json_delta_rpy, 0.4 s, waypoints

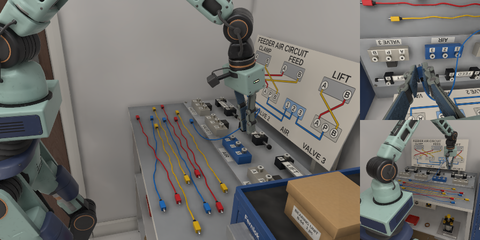R 636 -172 167, 25 7 -97, -24 97 1, 12. Base. Camera 272 -794 504, 23 87 -43, 97 -25 2

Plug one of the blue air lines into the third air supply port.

{"arm": {"position": {"x": 9.8, "y": 40.2, "z": -13.5}, "rotation": {"roll": 3.6, "pitch": -14.4, "yaw": -19.7}, "grip": 0.00}, "base": {"forward": 0.0, "left": -0.2, "turn_left": 0.0}}
